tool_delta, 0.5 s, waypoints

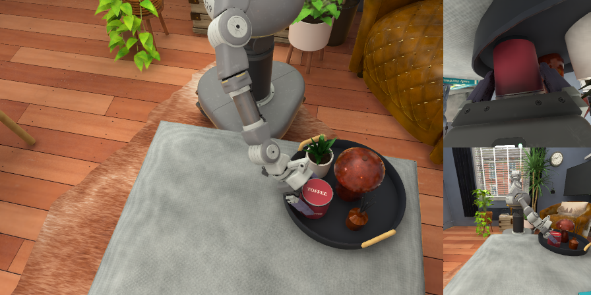R 222 1018 515, 66 70 -28, 39 0 92, 94. Camera 1087, -4 82 57, 100 5 0

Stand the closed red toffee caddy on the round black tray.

R500500474
